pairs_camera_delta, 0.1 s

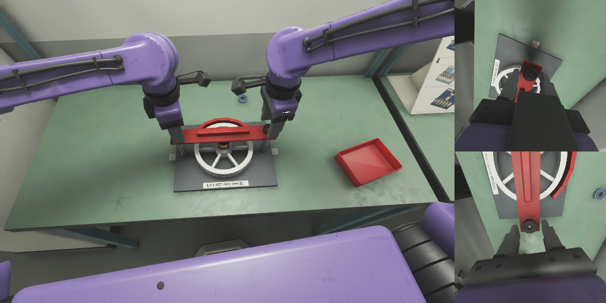R 110 -69 550, 0 48 87, -20 -86 48, 46. L -128 -55 542, 0 48 88, -26 -85 46, 46. Base. Head -9 61. Camera 596, 0 -48 -87

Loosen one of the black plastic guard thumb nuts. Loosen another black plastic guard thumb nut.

R: position x=-1 y=+7 z=+9 rotation rx=+0.1 ry=+0.0 rz=+0.6 | L: position x=-1 y=+6 z=+9 | base forward=+0 left=+0 turn_left=+0.0
